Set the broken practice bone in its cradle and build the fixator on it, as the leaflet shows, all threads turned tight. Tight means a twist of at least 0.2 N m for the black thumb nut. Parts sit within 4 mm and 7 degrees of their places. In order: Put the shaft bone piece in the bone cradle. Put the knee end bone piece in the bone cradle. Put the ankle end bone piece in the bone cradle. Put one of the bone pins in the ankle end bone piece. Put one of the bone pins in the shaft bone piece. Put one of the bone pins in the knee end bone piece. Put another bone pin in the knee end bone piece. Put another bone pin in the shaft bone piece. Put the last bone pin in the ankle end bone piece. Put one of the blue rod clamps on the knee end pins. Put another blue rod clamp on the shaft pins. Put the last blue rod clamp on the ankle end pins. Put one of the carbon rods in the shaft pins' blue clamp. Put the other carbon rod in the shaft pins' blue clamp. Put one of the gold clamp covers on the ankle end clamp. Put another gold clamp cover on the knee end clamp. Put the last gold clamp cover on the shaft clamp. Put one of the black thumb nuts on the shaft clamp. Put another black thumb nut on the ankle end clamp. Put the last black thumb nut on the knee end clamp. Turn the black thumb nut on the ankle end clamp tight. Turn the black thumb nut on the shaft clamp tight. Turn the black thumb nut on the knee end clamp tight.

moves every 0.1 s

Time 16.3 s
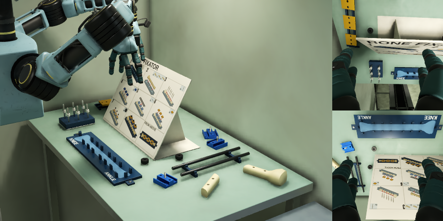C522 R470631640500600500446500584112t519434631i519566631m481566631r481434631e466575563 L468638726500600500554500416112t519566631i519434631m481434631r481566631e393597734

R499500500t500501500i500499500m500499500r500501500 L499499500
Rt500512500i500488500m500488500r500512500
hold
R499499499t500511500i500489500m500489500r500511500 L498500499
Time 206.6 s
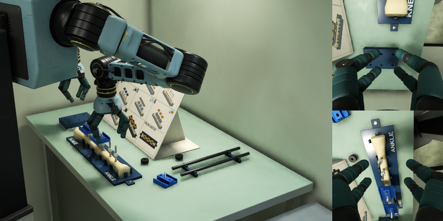C522 R461670609501600502409501459061t518461631i519539631m481539631r481461631e517604558 L417670697501600500415500447025t519520631i519480631m481481631r481520631e351575689

R568513477500484498500
R566522478500484498500e512475452
R563529479501485498500e507479459
R560535480501485498500
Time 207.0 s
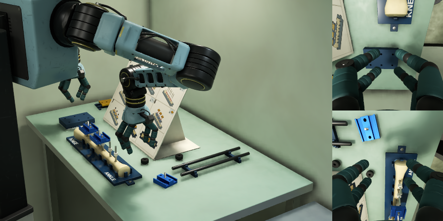C522 R483677602502600502418503442061t518461631i519539631m481539631r481461631e522595541 L417670697501600500415500447025t519520631i519480631m481481631r481520631e351575689

R554538482501487498500
R544535485500489498500
R533530488500492498500
R520519492500495499500
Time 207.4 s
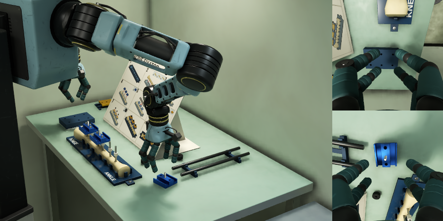C522 R499689597503600503427504432061t518461631i519539631m481539631r481461631e522593535 L417670697501600500415500447025t519520631i519480631m481481631r481520631e351575689

hold
hold
hold
hold
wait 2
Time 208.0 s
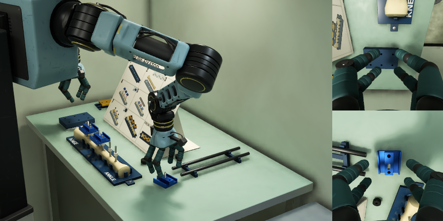C522 R502691596503600503428505430061t518461631i519539631m481539631r481461631e522594534 L417670697501600500415500447025t519520631i519480631m481481631r481520631e351575689

hold
R498499500
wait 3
R500500499
hold
R499501499
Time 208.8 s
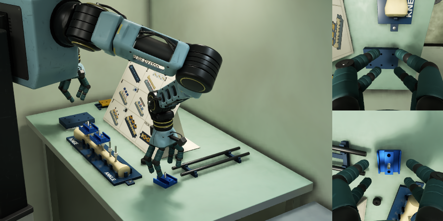C522 R501691596503600503428505430061t518461631i519539631m481539631r481461631e522594534 L417670697501600500415500447025t519520631i519480631m481481631r481520631e351575689

R497504499
R496506499501500499500
R496508498
R497511498
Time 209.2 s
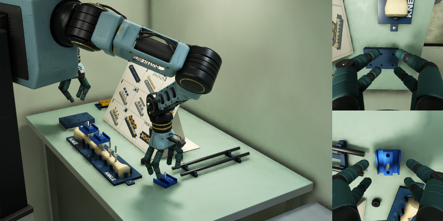C522 R501693596504600504428506430061t518461631i519539631m481539631r481461631e521595535 L417670697501600500415500447025t519520631i519480631m481481631r481520631e351575689

R498515498
R499518499
R499518499
R499515499
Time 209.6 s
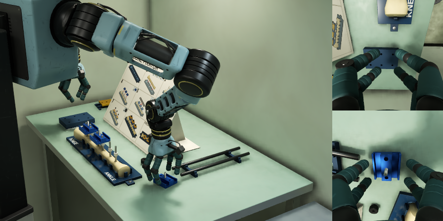C522 R500698596504600504428506430061t518461631i519539631m481539631r481461631e521598537 L417670697501600500415500447025t519520631i519480631m481481631r481520631e351575689

R499511499
R499507499
hold
hold
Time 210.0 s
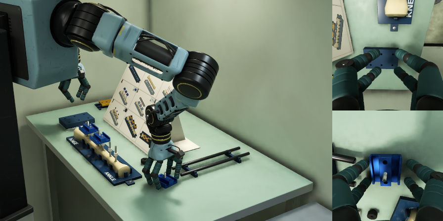C522 R500701596504600504428506430061t518461631i519539631m481539631r481461631e520599538 L417670697501600500415500447025t519520631i519480631m481481631r481520631e351575689

hold
Rt500505500i500495500m500495500r500505500
hold
Rt500505500i500495500m500495500r500505500
Rt500505500i500495500m500495500r500505500
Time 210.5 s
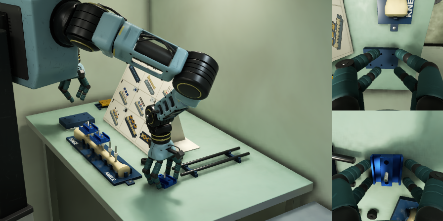C522 R500701596504600504428505430054t518465631i519536631m481535631r481465631e520599538 L417670697501600500415500447025t519520631i519480631m481481631r481520631e351575689

Ri500495500m500495500r500504500
Rt500505500i500492500m500492500r500508499
Rt500514497i500478496m500478496r500522495
Rt500522493i500466489m500466489r500534488
R501498500t500519495i500471491m500471491r500529491
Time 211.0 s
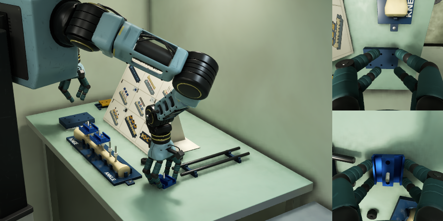C522 R500701596504600504428505430046t518470631i519532631m481532631r481470631e520599538 L417670697501600500415500447025t519520631i519480631m481481631r481520631e351575689

R501493500t500514497i500476494m500477494r500522494
R498483501t500510498i500481496m500481496r500517496
R494470503t500507499i500485497m500485497r500513497e505486496
R486459508500502500500t500506499i500488498m500488498r500511498
